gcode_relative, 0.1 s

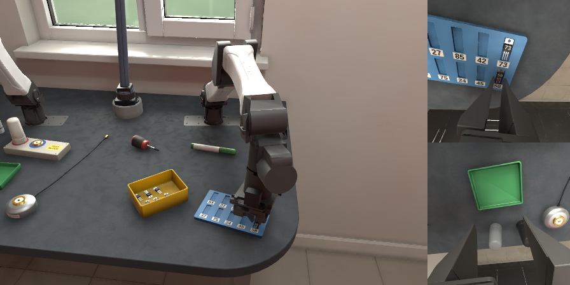R 398 -295 941, -3 2 -100, 5 100 2, 75. L 537 392 844, 18 -8 -98, 39 92 -1, 15. Camera 1076 289 1394, -84 1 -55, 1 100 0

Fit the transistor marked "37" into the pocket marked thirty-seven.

T2 G91 G1 X-1.7 Y-7.9 Z5.3 A0.1 B-0.4 C1.8 S14.9
